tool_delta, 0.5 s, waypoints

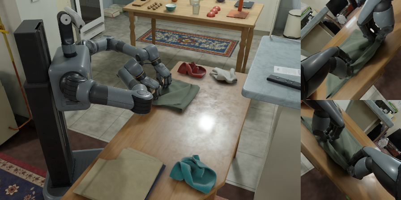R 1 900 1340, -1 100 -1, 98 0 -19, 0, tips 18 45 120, 25 60 125, 6 60 125, -13 53 121. L 62 906 1461, 1 100 -1, -77 1 63, 0, tips 18 -48 119, 25 -61 125, 6 -58 124, -13 -53 121. Base. Camera 1657, -1 57 82, 100 1 0

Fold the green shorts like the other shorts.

R500500500500500500500t502522489i498480492m500489495r500500500 L500507500500500500521t499525504i501489500m500487500r498481500
